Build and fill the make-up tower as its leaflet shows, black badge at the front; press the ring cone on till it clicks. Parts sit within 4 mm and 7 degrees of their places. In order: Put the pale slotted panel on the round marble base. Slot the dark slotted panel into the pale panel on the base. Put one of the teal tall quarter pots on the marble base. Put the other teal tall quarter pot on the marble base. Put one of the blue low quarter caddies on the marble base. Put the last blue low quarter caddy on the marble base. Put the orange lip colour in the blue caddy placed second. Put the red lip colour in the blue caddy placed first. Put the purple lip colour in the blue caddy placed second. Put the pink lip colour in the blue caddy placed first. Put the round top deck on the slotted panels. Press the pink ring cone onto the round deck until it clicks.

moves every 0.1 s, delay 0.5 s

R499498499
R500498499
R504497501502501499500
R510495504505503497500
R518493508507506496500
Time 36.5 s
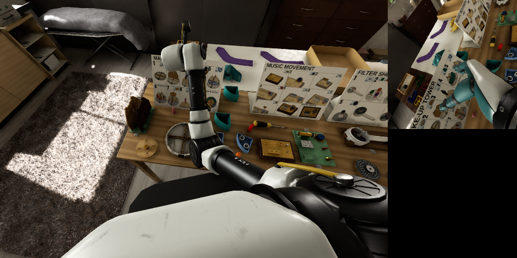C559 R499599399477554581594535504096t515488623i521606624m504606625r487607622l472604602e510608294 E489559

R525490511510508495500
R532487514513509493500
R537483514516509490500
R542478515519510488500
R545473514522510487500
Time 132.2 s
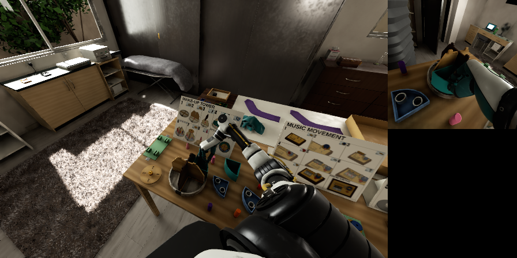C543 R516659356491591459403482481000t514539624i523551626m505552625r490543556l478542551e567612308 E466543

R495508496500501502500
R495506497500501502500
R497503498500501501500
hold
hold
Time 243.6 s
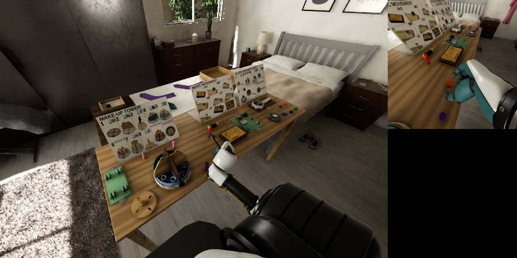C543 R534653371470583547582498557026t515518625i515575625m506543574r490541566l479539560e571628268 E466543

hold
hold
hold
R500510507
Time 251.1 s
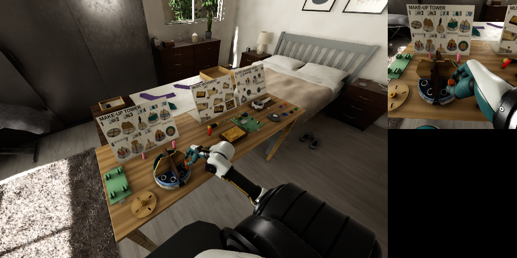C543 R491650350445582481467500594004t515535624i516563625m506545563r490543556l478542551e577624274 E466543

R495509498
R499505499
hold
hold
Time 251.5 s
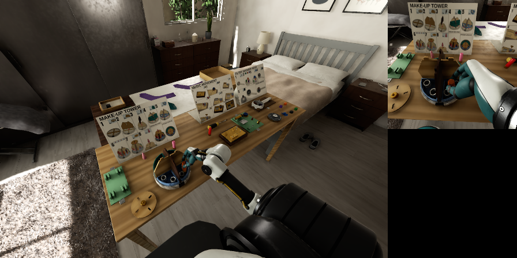C543 R486654348445582481467500594004t515535624i516563625m506545563r490543556l478542551e565631268 E466543

hold
hold
hold
hold
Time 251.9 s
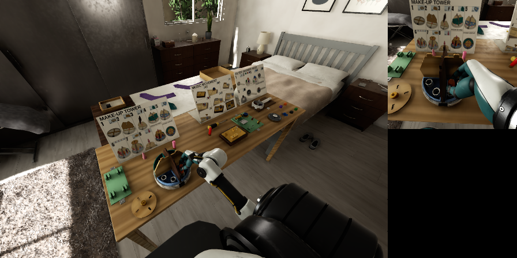C543 R484657347445582481467499594004t515535624i516563625m506545563r490543556l478542551e562632266 E466543

R499499500
R499500500500500499500
R499501499
R499502499
R499503499
R499503500
R499503500
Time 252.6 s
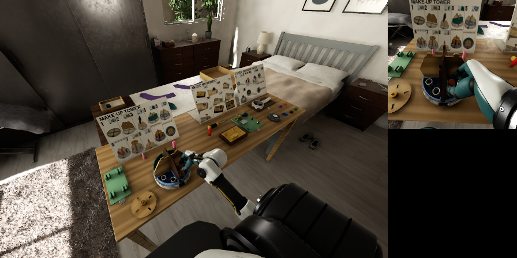C543 R484658347446582481467500594004t515535624i516563625m506545563r490543556l478542551e562632266 E466543

R499503500
R499503499
R499504499
R499504499
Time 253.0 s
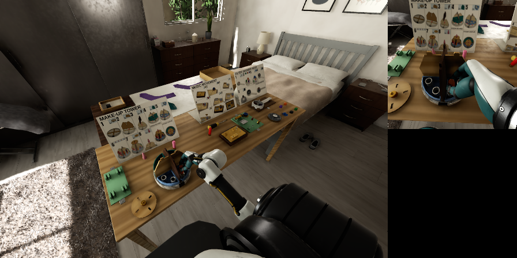C543 R484659347446582481467500594004t515535624i516563625m506545563r490543556l478542551e561633265 E466543

R499504500
R499504500
R499504499
R499503499
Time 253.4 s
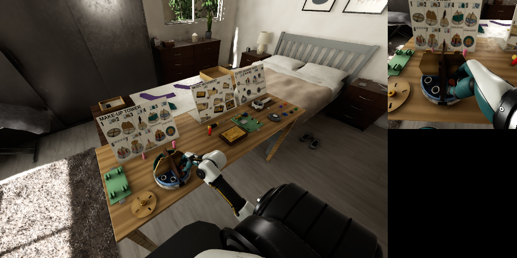C543 R484661347446582481467500594004t515535624i516563625m506545563r490543556l478542551e561633265 E466543

R499503499
R499502500
R499502500
R500502500
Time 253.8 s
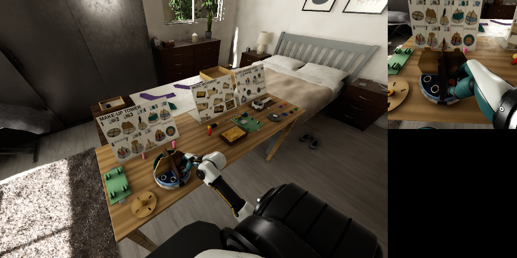C543 R484663347446582481467500594004t515535624i516563625m506545563r490543556l478542551e560633264 E466543

R499499500
hold
hold
R499499499
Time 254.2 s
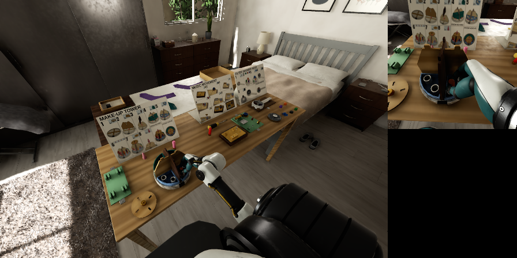C543 R484664347446582482467499594004t516535624i516563625m506545563r490543556l478542551e560633264 E466543

hold
hold
hold
R499500500t503526489i505474489
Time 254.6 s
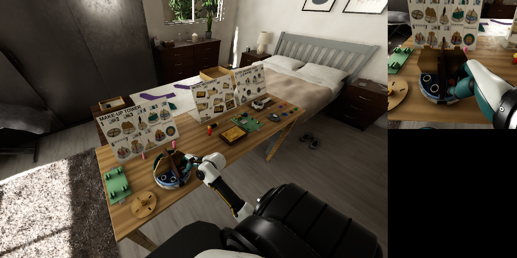C543 R484664347446582481467500594004t516535624i516563625m506545563r490543556l478542551e560633264 E466543

Rt501509497i501491497
Rt500499500i500501500
Rt500497500i500503500
Rt500496500i500505500
Rt499491500i500507500m500498504r500500503l500498504
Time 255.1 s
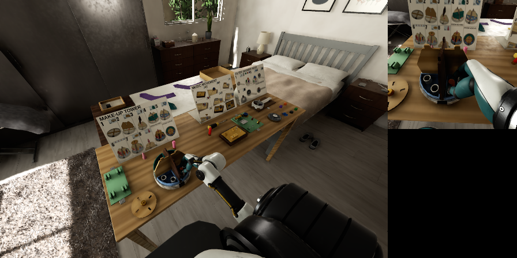C543 R484664347446582482467499594004t516535624i515563625m506545562r490543556l478542551e560633264 E466543

R499499499m500499506r500499504l500499503
Rt500495500i500501500r500498507l501498506
Ri500498500m500500506r500499504l500500503
Rm500500506r500501503l500500503
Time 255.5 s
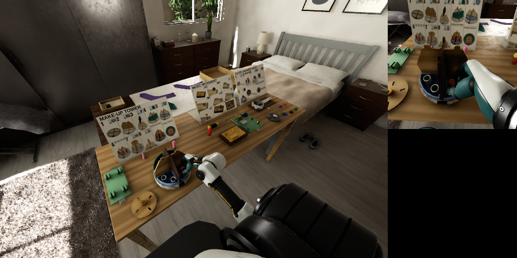C543 R484664347446582481467500594010t516531624i515567625m506545563r490543556l478542551e560633264 E466543

Rr500500502l500500502
Rr500500502
Rm500500501
R499497500r500500501l501500501
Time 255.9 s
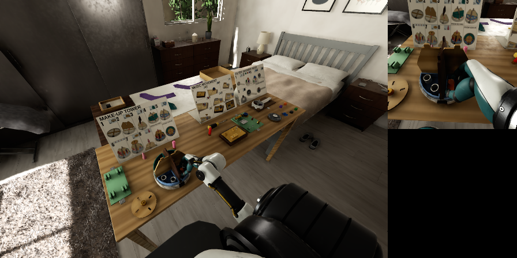C543 R484664346446582481467500594017t515525624i515570625m506544569r490541562l478540556e560633264 E466543

R500490501r500499501
R501482503501501500500t500494500i500506500
R507480510501505500500r500499501l500499501
R515482517500509500500
R524487525500513500500
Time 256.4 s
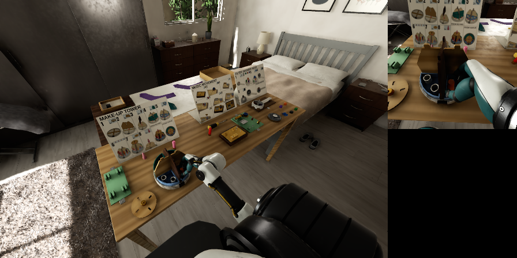C543 R484664346446582481467500594017t515525624i515569625m507544574r490541565l478540558e560633264 E466543

R529492531500516500500
R534495537500519500500
R536495541500520500500
R536495545500521500500
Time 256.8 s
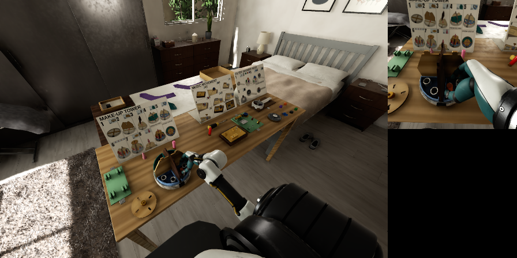C543 R488657351445582485473499596025t515519624i515575625m507544574r490540566l479539559e565631268 E466543

R534496548500521500500
R532497551501520499500
R530497552501519499500
R528497553500518500500
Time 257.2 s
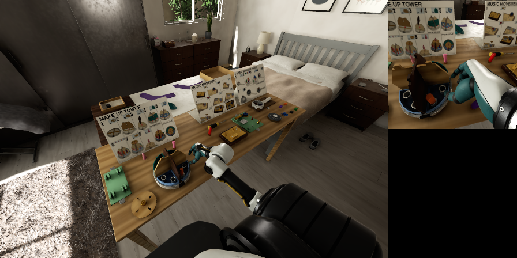C543 R502655366443582500499500600026t515519624i515575625m507544574r490540566l478539560e576624275 E466543

R526498553500518500500
R523499551500516499500
R520499546500515499500
R517499540501513499500
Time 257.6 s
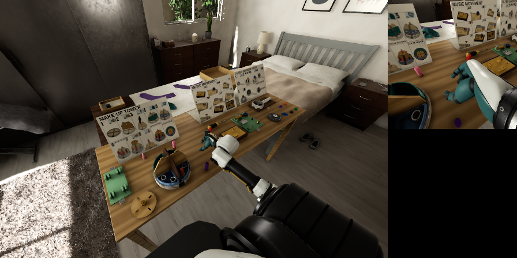C543 R514654385444582514523499597026t515519624i515575625m507544574r490540566l478539560e576620285 E466543

R515499534501511500500
R512499527500509500500
R509498521500508499500
R504498512
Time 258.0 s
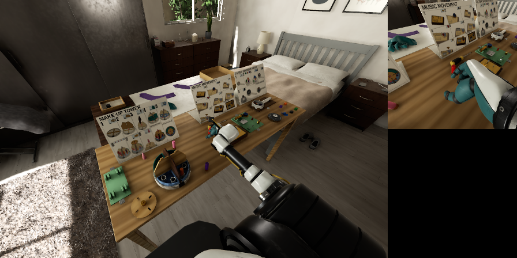C543 R526653407449582526546500589026t515519624i515575625m507544574r490540566l478539560e566620297 E466543

hold
hold
hold
hold
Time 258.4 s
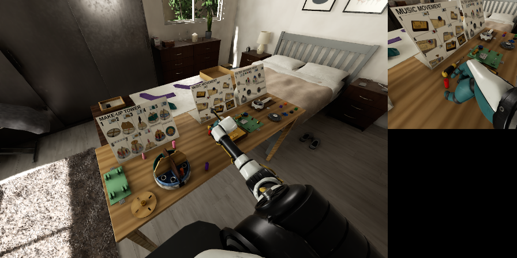C543 R533653421453582534559500581026t515519624i515575625m507544574r490540566l478539560e557618306 E466543

hold
hold
R500498498
hold
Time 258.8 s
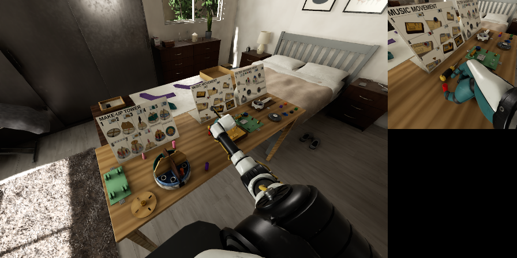C543 R533653423455582535561500580026t515519624i515575625m507544574r490540566l478539560e556618306 E466543

R501497498
hold
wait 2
R496510506
R494522512
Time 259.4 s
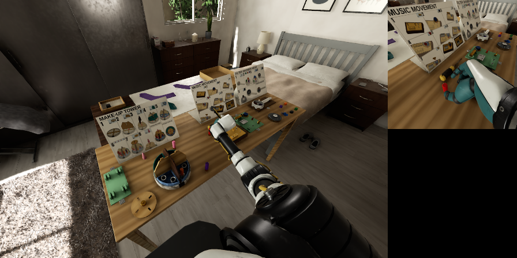C543 R533653423455582535561499580026t515519624i515575625m507544574r490540566l478539560e556618306 E466543

R492527515500501501500
R493525514
R494520509
R497514504
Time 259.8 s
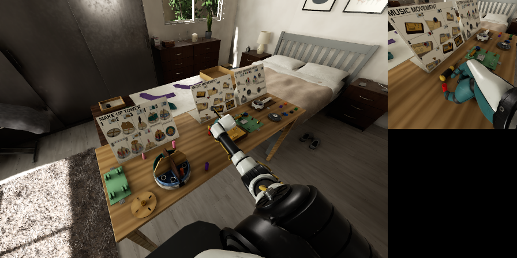C543 R533655424455582535561499580026t515519624i515575625m507544574r490540566l478539560e555618307 E466543

R498509501
R500506499
hold
R500500498
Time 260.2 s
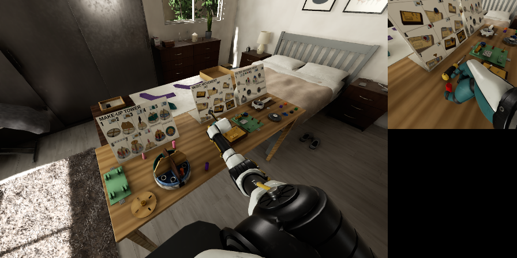C543 R531667430454582535561500579026t515519624i515575625m507544574r490540566l478539560e544616312 E466543

hold
hold
hold
hold
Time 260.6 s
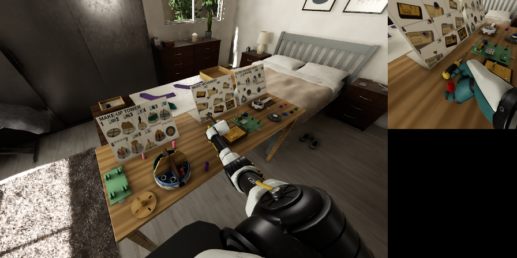C543 R530669431454582535561500579026t515519624i515575625m507544574r490540566l478539560e541615314 E466543

hold
R500497498
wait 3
Rt500505500i500496500
hold
Rt500505500
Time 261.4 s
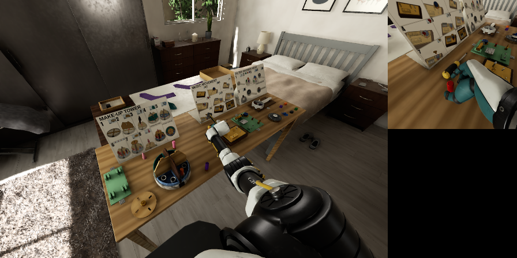C543 R530669430454582535561500579026t515519624i515575625m507544574r490540566l478539560e541615314 E466543

Rt500504500i500496500
Rt500504500
Ri500496500
Rt500504500i500496500
Rt500504500
Rt500504500i500496500
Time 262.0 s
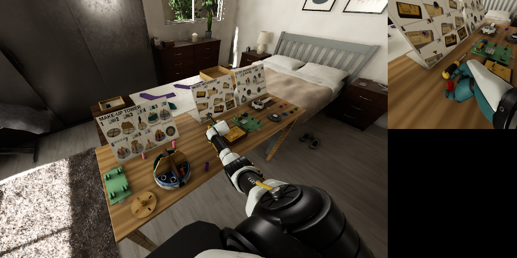C543 R530669430454582535561500579019t515524624i515571625m507544574r490540566l478539560e541615314 E466543

Rt500504500i500496500
Rt500504500i500496500
Rt499504500i500496500
Rt500506498i501494498
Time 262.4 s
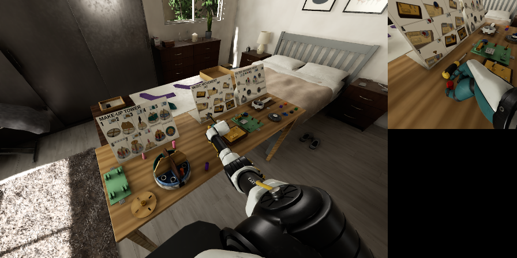C543 R530669430454582535561500579012t515528624i515567625m507544574r490540566l478539560e541615314 E466543

Rt502520493i503481493m500500498r500501498l501501498
Rt504531485i506470485m500500497r500500497
Rt504534484i506468484m500500497l501500497
Ri506467484m500500497r500500497l501500497
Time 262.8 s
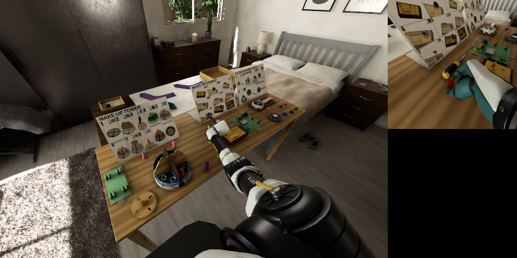C543 R530669430454582535561500579007t515531625i515564626m507544574r490540566l478539560e541615314 E466543

Rt503526489i505474489m500500497r500500497
R500494498t502518493i503481493m500500497r500500497l500500498
R500489498t502514495i502485495m500500497r500500497l500500498
R500483498m500500497l500500498
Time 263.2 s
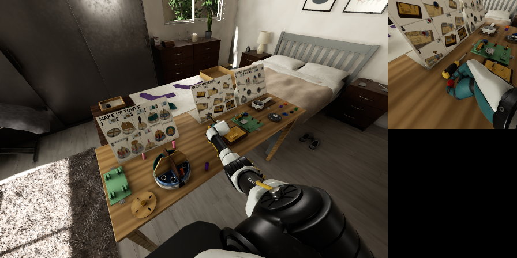C543 R530669430454582535561500579004t515534624i515562625m507544571r490540563l479539557e541615314 E466543

R500479498m500500497r500501497l500501498
R500481499
Rm500500497l500501498
Rr499501499
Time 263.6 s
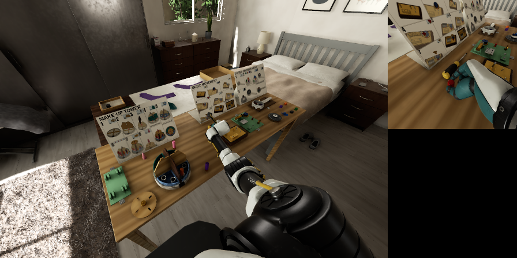C543 R530668430454582535561500579005t515533624i515562625m507544568r490540560l479539554e542616313 E466543

hold
R499497498
Rm500501500r500501499l500501499
hold
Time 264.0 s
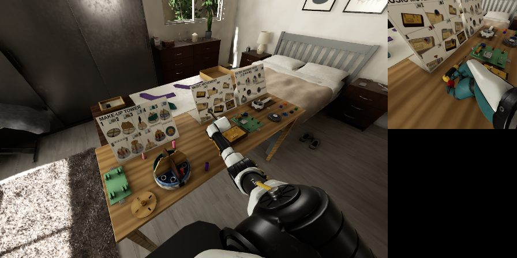C543 R531662430455582535561500579005t516533624i516562625m507544564r490541557l479541552e544616313 E466543

R499493495
R497485488
R494475480
R492468474t502517495i503483494r500501500
R491465471500500500500t502520493i503479492
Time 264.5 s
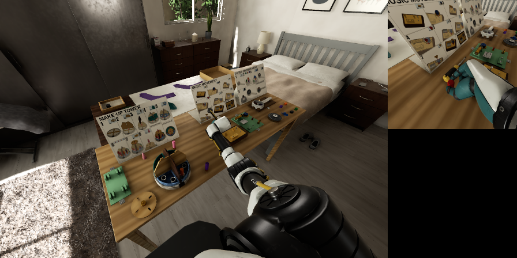C543 R530662430454582535561500579005t516533624i516562625m507545563r490542556l478541551e545616313 E466543

R491466471t503524491i504476490
R492468475t503527488i505473488
R492472478500500500500t504530486i506470486
R493476481t504533484i506468484
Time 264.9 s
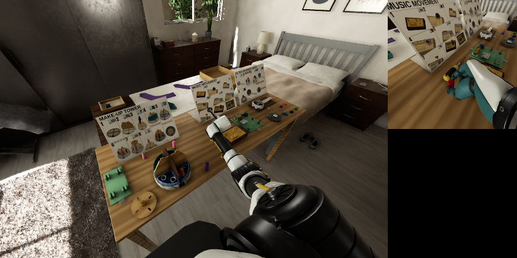C543 R528653423455582536562500579005t515533624i516562625m507545563r490542556l478542550e552619307 E466543

R494480483499500500500i506467483
R496485489
R498492495500500500500t503525489i504473488m500500499r500500499
Rt502518494i503481493r500501499
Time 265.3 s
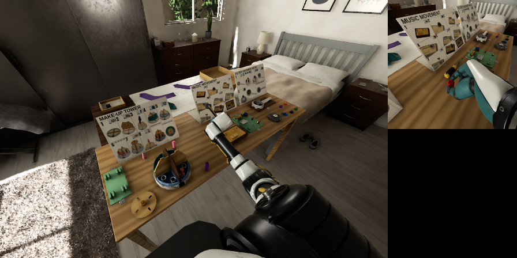C543 R525642414455582536562500579005t516534624i516562625m507545563r490543556l478542550e559620302 E466543

Rt501514496i501485495
hold
Rt502515495
hold
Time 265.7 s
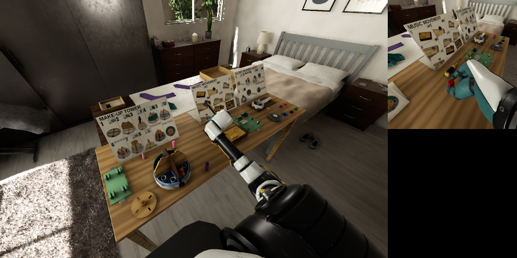C543 R523635409455582536562500578004t516534624i516562625m507545563r490543556l478542550e562620301 E466543

hold
hold
hold
hold
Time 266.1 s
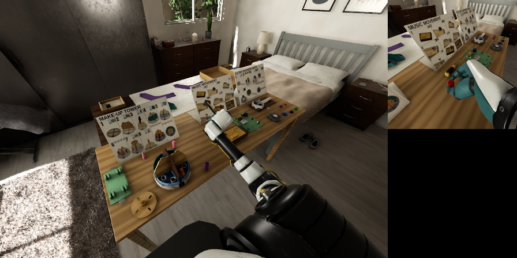C543 R523635408455582536562500578005t515533624i515562625m507545562r490544555l478542550e562620300 E466543

hold
B500503500
B500513500
B501527499
B502541499
B502551499
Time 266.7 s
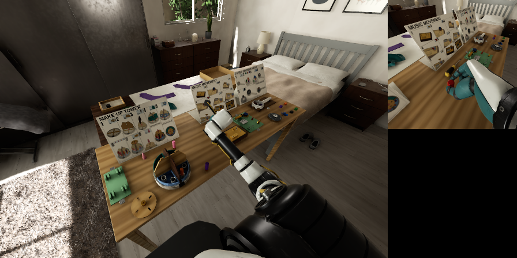C543 R523635409455582536562500578005t516533624i515562625m507545562r490544555l478542550e562620301 E466543

B502558499
B502561499
B502560499
B502555499
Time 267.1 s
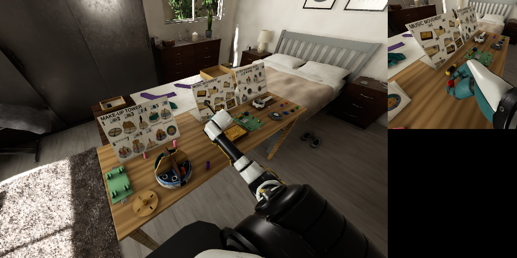C543 R522636407455582536562500578005t516533624i515562625m507545562r490544555l478542550e556620297 E466543

B502546500
R502500501 B501536500
B499526503
hold
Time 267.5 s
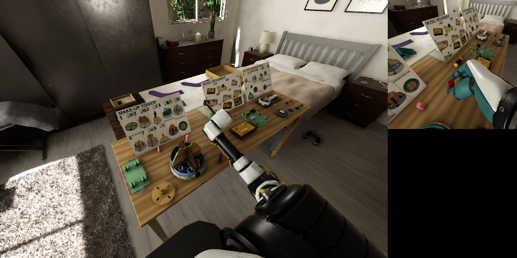C543 R523635408455582536562500578005t516533624i515562625m507545562r490544555l478542550e560620299 E466543

Rt502516494i503484494
Rt502515495i503485495
R498507504
Ri502485495
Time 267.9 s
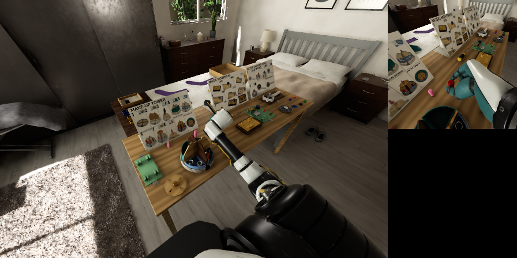C543 R515636408454581536562501578005t516533624i515562625m507545562r490544555l478542550e543622299 E466543

hold
hold
hold
R493504502
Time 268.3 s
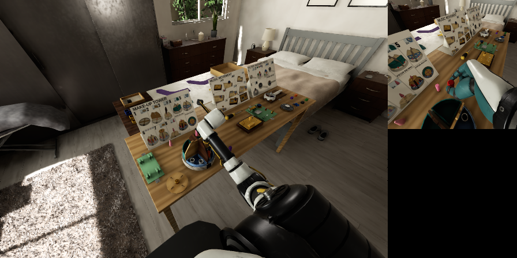C543 R513634408455582536562500578005t516533624i516562625m507545562r490544555l478542550e543623301 E466543

hold
R495501501
B498500500
B496500501
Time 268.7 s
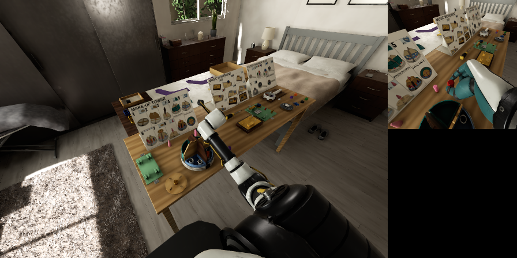C543 R512634407455582536562500578005t516533624i516562625m507545562r490544555l478542550e541623300 E466543

B496500501
hold
hold
hold
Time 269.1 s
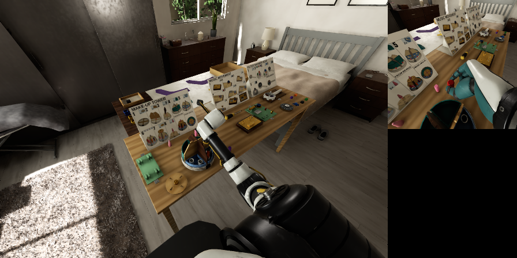C543 R512634407455582536562500578005t516533624i516562625m507545562r490544555l478542550e541624300 E466543

R496505503
hold
hold
hold
